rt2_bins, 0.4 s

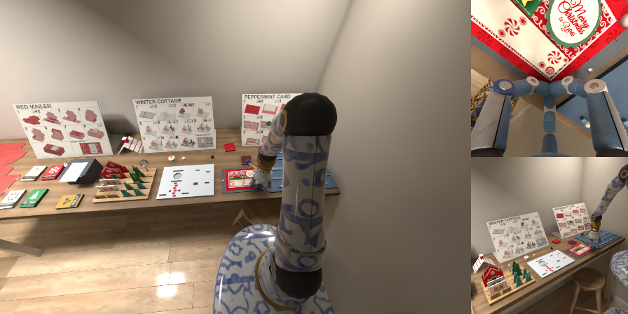R 429 -14 13, 1 1 -100, 22 -98 0, 0, tips 0 -6 132, 6 4 132, -6 4 131. Base. Head -5 49. Camera 17 145 726, 65 -6 -76, -9 -100 0

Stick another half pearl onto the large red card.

0 128 128 132 128 128 128 226 128 132 124 124 125 122 132 125 122 128 128 128 128 128
